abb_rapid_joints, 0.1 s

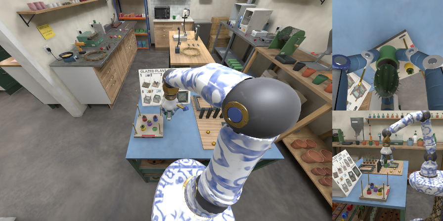R joints 9 8 32 111 -5 59 -93, 427 134 1101, 4 2 -100, -46 89 0, 28, tips 0 -22 146, 20 11 146, -19 11 146. Torso joints 583. Base. Head 0 49. Camera 18 151 1605, 66 0 -75, 0 -100 0
MoveAbsJ [9.4,8.2,31.9,111.2,-4.7,59.4,-92.7], vmax, fine, tool0;
g_MoveTo 28.5;
Set_thumb [0.0,-22.3,146.1];
Set_index [19.5,11.0,146.1];
Set_middle [-19.1,10.9,146.4];
Set_torso [582.9];
Set_base [0.0,0.0,0.0];
Set_head [0.0,48.7];

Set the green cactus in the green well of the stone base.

MoveAbsJ [4.1,13.5,34.2,108.2,-8.4,57.5,-89.8], vmax, fine, tool0;
g_MoveTo 13.7;
Set_thumb [0.0,-13.0,142.3];
Set_index [8.5,5.1,141.2];
Set_middle [-7.1,3.3,140.4];
Set_base [-0.1,-0.1,0.0];
Set_head [-0.1,48.7];
